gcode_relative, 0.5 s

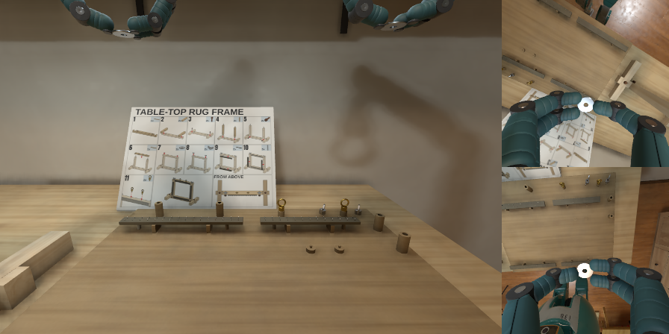R 467 -153 348, 0 0 -100, -2 -100 0, 14, tips 0 -17 130, 12 13 131, -12 13 131. L 493 149 349, 0 0 -100, -42 91 0, 15, tips 0 18 130, 12 -13 131, -12 -14 131. Base. Head 0 15. Camera 201 0 267, 96 0 -27, 0 -100 0

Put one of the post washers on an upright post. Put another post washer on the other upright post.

T1 G91 G1 X0.0 Y0.0 Z0.0 A0.0 B0.0 C0.0 S0.0
T1 M100 (thumb) 0.0 0.3 -1.2
T2 G91 G1 X0.0 Y0.0 Z0.0 A0.0 B0.0 C0.0 S0.1
M100 (base) -0.8 40.0 0.0
